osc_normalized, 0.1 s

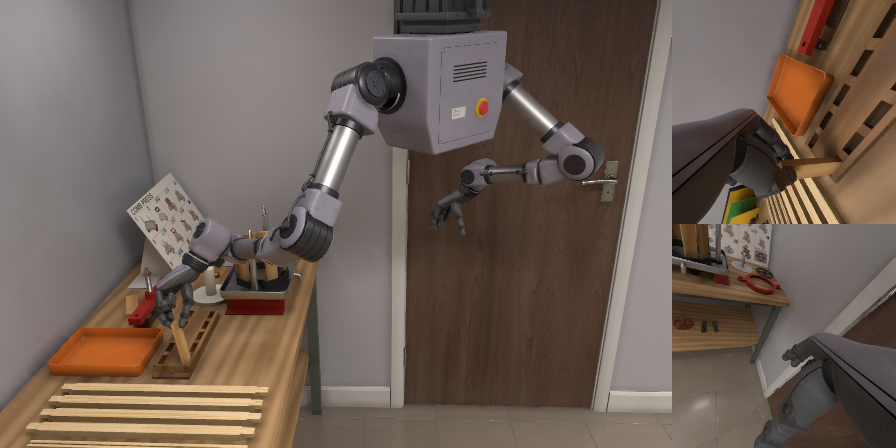R 161 -270 145, -9 14 -99, 100 2 -9, 96, tips 15 -12 123, 26 105 124, 5 106 125, -16 106 122, -40 102 103. L 270 620 125, -49 32 -81, -70 -70 15, 5, tips 15 -34 124, 21 -54 126, 5 -54 125, -11 -40 63, -27 -38 57. Base. Camera -872 1087 815, 71 -61 -36, -66 -75 -3

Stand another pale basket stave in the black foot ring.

[0.000, 0.000, 0.000, 0.000, 0.000, 0.000, -1.00, 0.000, 0.000, 0.000, 0.000, 0.000, 0.000, 0.000, 0.000, 0.000, 0.000, 0.000, 0.000, 0.000, 0.000, 0.000, 0.047, -0.040, 0.069, -0.012, 0.001, -0.056, 1.00, 0.000, 0.000, 0.000, 0.000, 0.000, 0.000, 0.000, 0.000, 0.000, 0.000, 0.000, 0.000, 0.000, 0.000, -0.010, 0.000, 0.000, 0.000]
